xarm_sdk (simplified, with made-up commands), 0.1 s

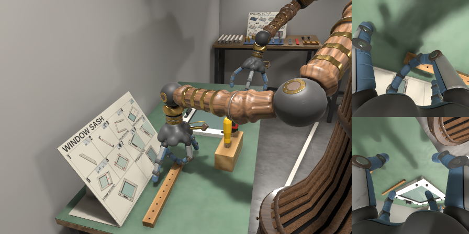R 408 -311 79, 23 20 -95, 6 97 22, 149, tips 0 -84 179, 85 0 179, 0 84 179, -84 0 179. L 663 357 32, 0 0 -100, -89 45 0, 2, tips 0 11 162, 123 0 174, 0 -11 162, -121 0 174. Base. Camera 442 1147 653, 23 -86 -46, -97 -23 -6
right.set_servo_cartesian([407.6, -310.7, 79.4, 166.9, 12.4, 173.4])
right.set_gripper_position(648)
right.move_thumb(0.0, -84.3, 179.2)
right.move_index(84.7, 0.2, 179.3)
right.move_middle(0.0, 84.2, 179.2)
right.move_ring(-84.1, -0.2, 179.1)
left.set_servo_cartesian([663.0, 356.9, 31.9, 179.9, 0.2, -117.0])
left.set_gripper_position(10)
left.move_thumb(0.0, 10.6, 161.9)
left.move_index(122.7, 0.1, 173.9)
left.move_middle(-0.2, -11.3, 161.7)
left.move_ring(-121.5, -0.1, 174.4)
base.move(0.0, 0.0, 0.0)

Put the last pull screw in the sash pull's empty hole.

right.set_gripper_position(649)
right.move_thumb(0.0, -84.4, 179.2)
right.move_index(85.1, 0.2, 179.2)
right.move_middle(0.0, 84.5, 179.2)
right.move_ring(-84.5, -0.2, 179.1)
left.set_servo_cartesian([662.9, 351.3, 55.1, 180.1, -0.2, -116.5])
left.set_gripper_position(0)
left.move_thumb(0.0, 7.9, 160.0)
left.move_index(120.8, 0.1, 174.9)
left.move_middle(-0.2, -8.0, 159.5)
left.move_ring(-121.1, -0.1, 174.6)
